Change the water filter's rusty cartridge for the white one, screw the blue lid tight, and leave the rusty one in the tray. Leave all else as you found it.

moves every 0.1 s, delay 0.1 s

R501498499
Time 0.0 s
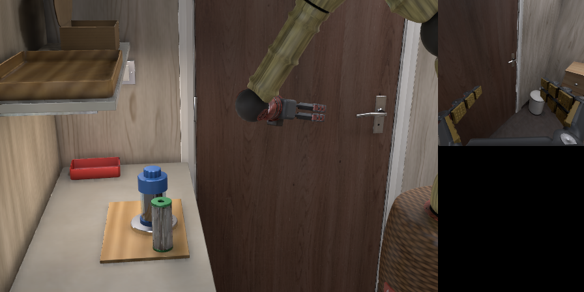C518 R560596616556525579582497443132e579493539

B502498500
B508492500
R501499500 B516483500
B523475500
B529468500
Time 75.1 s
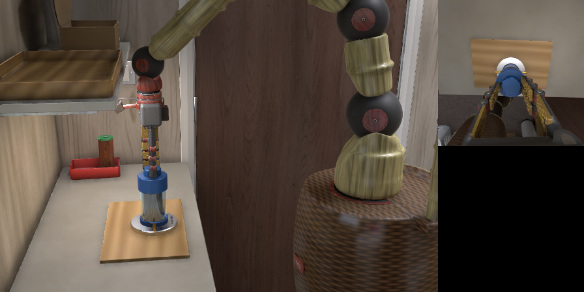C518 R456625580500600500480500598059e537491561

hold
R502499499500499500500
R502499499500485500500
R501498499500463500500
R501498500500448500500
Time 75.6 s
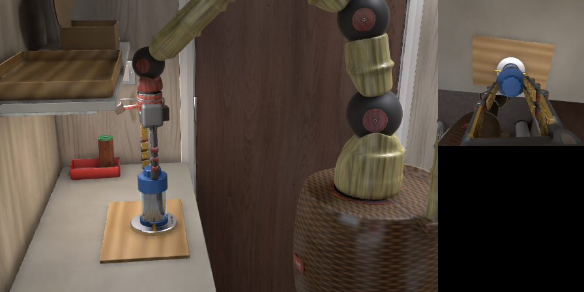C518 R456625580500600500457500590061e537491561

R501498500500443499500
R502498499500443499500
R501498499500443500500
R501498499500443500500
R502498500500443500500
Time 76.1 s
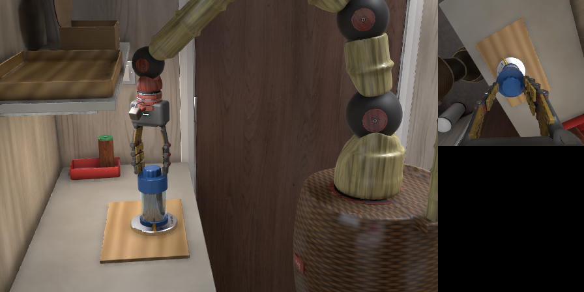C518 R456625580500600500402500519061e537491561

R501498500500443500500
R501499499501443500500
R501499499501442500500
R502498499500442499500
R502498500500443499500
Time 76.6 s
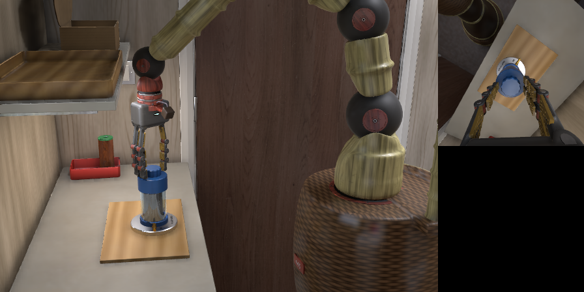C518 R456625580500600500434500425061e537491561

R501498500500443500500
R501499499500443500500
R501498499501443500500
R501498499501443500500
R502498499500443500500
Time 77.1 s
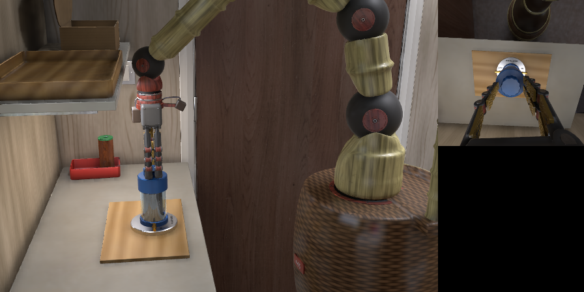C518 R456625580500600500531500405061e537491561

R502498500500443500500
R501498500500442500500
R501498499501442500500
R501499499501443500500
R501499499500443499500
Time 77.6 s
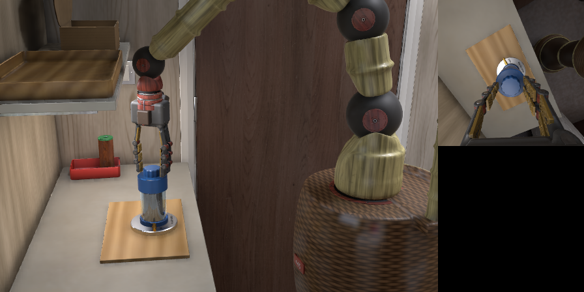C518 R456625580500600500599500490061e537491561

R501498500500443499500
R501498500500443500500
R502498499500443500500
R502498499500457500500
R502498499500479500500
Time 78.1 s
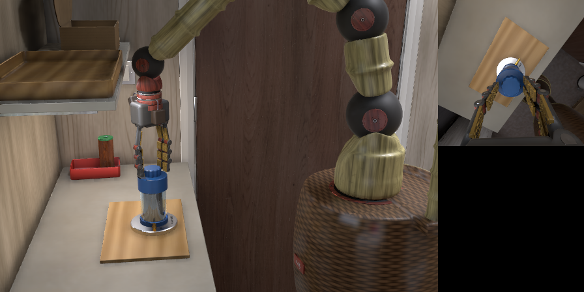C518 R456625580500600500565500576061e537491561

hold
R501499499500500500460
R501499499500501500460
R501498499500501500460
hold
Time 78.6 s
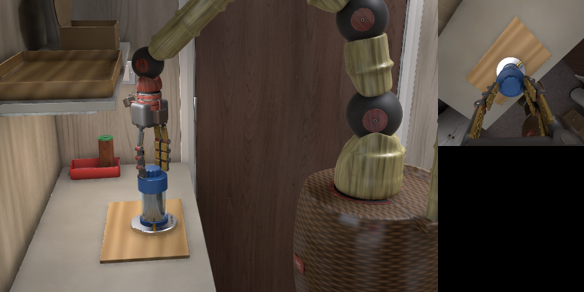C518 R456625580500600500562500579061e537491561

hold
R502498500500500501460
R502499500501500501460
R501499499501500500490
R501499499500500500490
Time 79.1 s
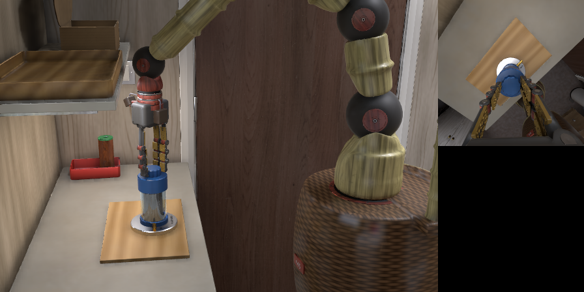C518 R456625580500600500562500579046e537491561

R501499499500500500490
hold
R501499500500514500500
R501499500500535500500
R502499499500550500500
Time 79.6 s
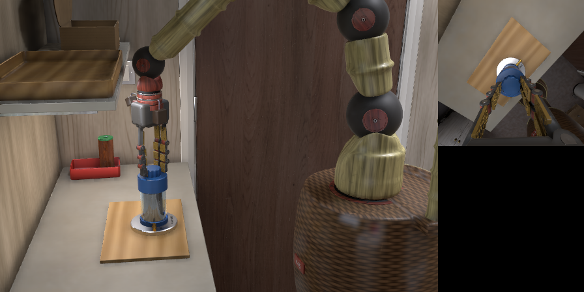C518 R456625580500600500578500563046e537491561

R502499499500555500500
R502499500500556501500
R502499500500556501500
R502499500500556501500
R502499499500556501500
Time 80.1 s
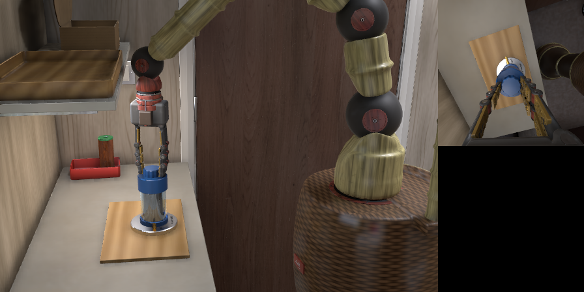C518 R456625580501600500597499477046e537491561

R502499499500555501500
R502499499500555501500
R502500499500556501500
R502500499500556502500
R502499499501556501500
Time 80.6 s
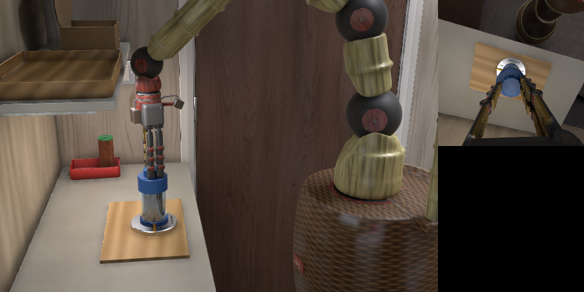C518 R456625580501600500532499405046e537491561

R502499499501556501500
R502500499501555501500
R502500499501555500500
R502500498500556500500
R502500498500556500500
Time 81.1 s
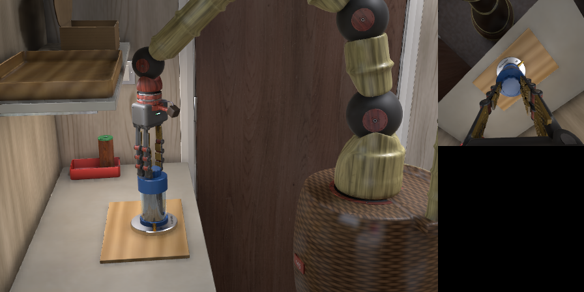C518 R456626580500600500437500422046e537491561

R502501498500555500500
R502501498500555500500
R502501498500556500500
R502501498500556501500
R501501498500551501500
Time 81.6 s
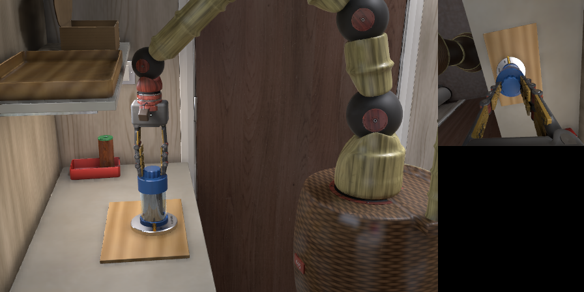C518 R456626580500600500401500512046e537491561

R501501499500544501500
R501501499500538501500
R501501499500534501500
R501501499500530501500
R501501499500527501500
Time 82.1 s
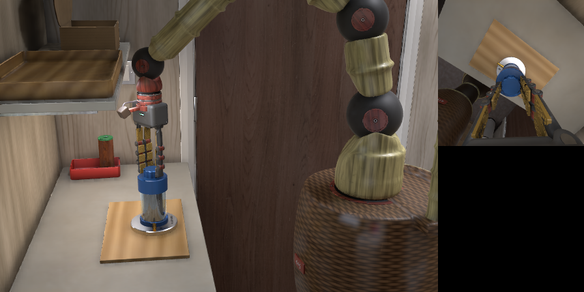C518 R456626580501600500434501575046e537492561

R501501499500521501500
R502501499500512500500
hold
hold
R502498500500500500500
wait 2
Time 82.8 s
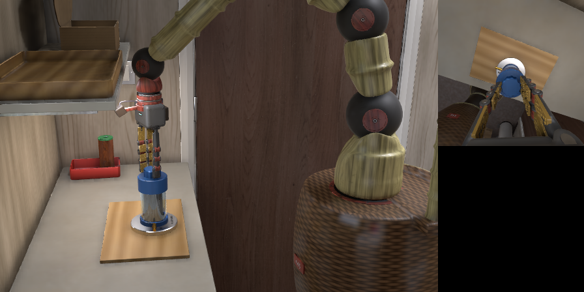C518 R456626580500600500451500587046e537491561

hold
hold
hold
hold
hold
R502498500500500500524
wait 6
R501498499
hold
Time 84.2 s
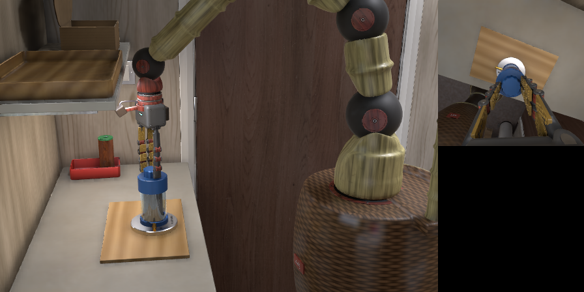C518 R456626580500600500451500587057e537491561

hold
R501498499500500500511
R502491500500502500500
R503480500
R515477496499498504500
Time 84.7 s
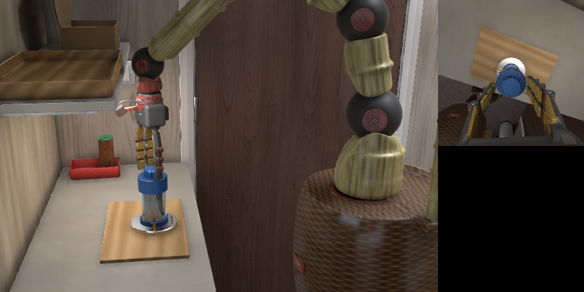C518 R456625580500600500452500588080e537491561

R531481492496494510500
R543483489494492514500
R545479489494492516500
R543475489494492516500
R539472490495493515500
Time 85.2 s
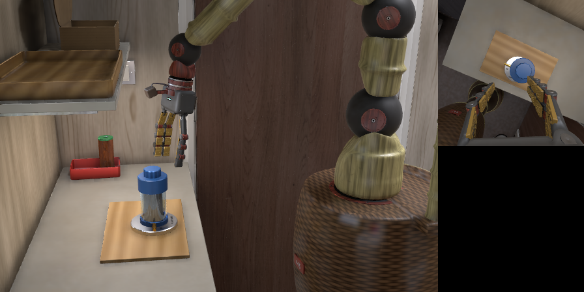C518 R471615576482598493444496583080e562481557

R531474492496494513500
R524480493497496509500
R514488496498497505500
hold
hold
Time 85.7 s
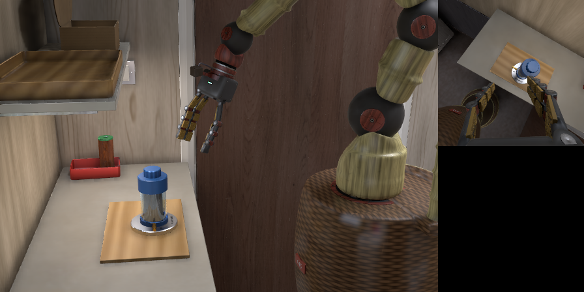C518 R486604572462591485439488578080e588477550

R500499501499500499500
hold
hold
hold
R501498500
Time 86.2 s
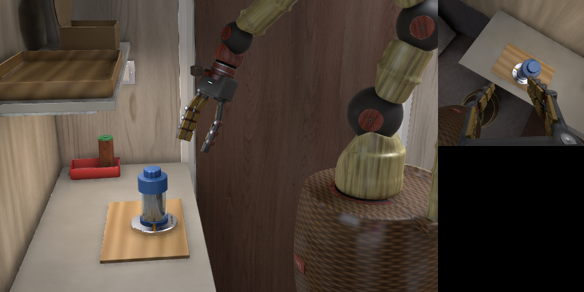C518 R486604572463591483438489578080e588477550

hold
hold
hold
hold
hold
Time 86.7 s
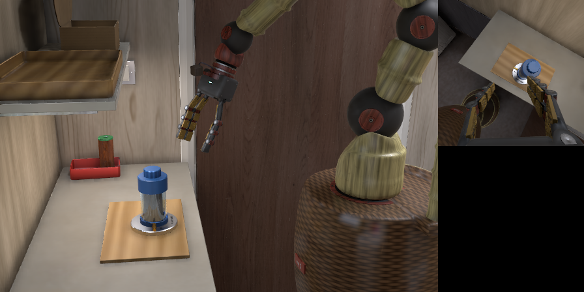C518 R486604572463591483438489578080e588477550

hold
hold
hold
hold
hold
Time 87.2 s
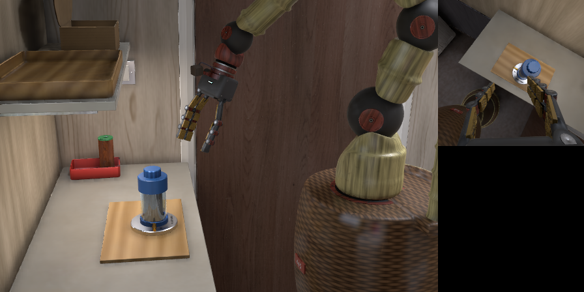C518 R486604572463591483438489578080e588477550

done
